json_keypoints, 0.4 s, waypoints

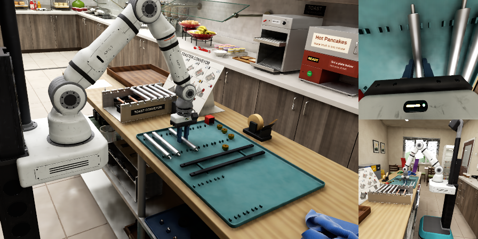R 526 -33 17, 0 0 -100, -100 -2 0, 23. Base. Camera -152 -1054 635, 50 77 -39, 85 -52 6
{"arm": {"points": [525.2, -33.1, 137.2, 547.0, -32.7, 17.3, 504.1, -33.7, 17.2]}, "base": [0.0, 0.0, 0.000]}

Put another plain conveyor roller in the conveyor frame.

{"arm": {"points": [525.3, -33.0, 151.0, 535.7, -33.0, 31.0, 515.6, -33.5, 31.0]}, "base": [0.1, 0.0, 0.000]}
